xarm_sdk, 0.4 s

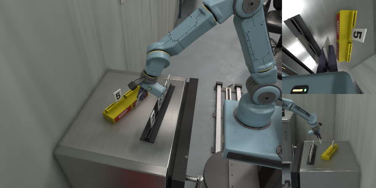R 547 192 129, 37 16 -92, 91 -26 32, 4. Camera 327 833 717, 24 -72 -65, -96 -27 -6
arm.set_servo_cartesian([547.1, 192.4, 129.4, 160.8, -13.6, 79.0])
arm.set_gripper_position(45)

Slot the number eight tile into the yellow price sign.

arm.set_servo_cartesian([590.0, 77.8, 121.9, 169.1, -13.6, 70.0])
arm.set_gripper_position(6)
